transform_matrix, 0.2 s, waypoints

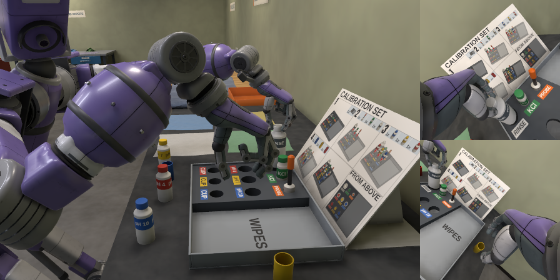R 562 -324 233, 0 0 -100, 99 17 0, 44, tips 15 17 124, 24 76 125, 6 76 125, -10 40 66. L 726 84 172, 0 0 -100, -97 26 0, 19, tips 14 -28 124, 24 -62 126, 6 -63 125, -10 -43 56. Base. Camera 493 -816 480, 3 93 -36, 100 -4 -3
right matrix: -0.171 0.985 -0.001 0.562 0.985 0.171 -0.001 -0.324 -0.001 -0.001 -1.000 0.233; gripper: 0.044; thumb: 0.015 0.017 0.124; index: 0.024 0.076 0.125; middle: 0.006 0.076 0.125; ring: -0.010 0.040 0.066
left matrix: -0.258 -0.966 0.001 0.726 -0.966 0.258 -0.002 0.084 0.002 -0.001 -1.000 0.172; gripper: 0.019; thumb: 0.014 -0.028 0.124; index: 0.024 -0.062 0.126; middle: 0.006 -0.063 0.125; ring: -0.010 -0.043 0.056
base: 0.000 0.000 0.000

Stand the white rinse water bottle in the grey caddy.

right matrix: -0.171 0.985 -0.001 0.561 0.985 0.171 -0.001 -0.324 -0.001 -0.001 -1.000 0.233; gripper: 0.043; index: 0.024 0.075 0.125; middle: 0.006 0.077 0.125
left matrix: -0.258 -0.966 -0.008 0.726 -0.966 0.258 -0.012 0.084 0.014 0.004 -1.000 0.170; gripper: 0.005; thumb: 0.017 -0.054 0.115; index: 0.021 -0.047 0.121; middle: 0.005 -0.053 0.121
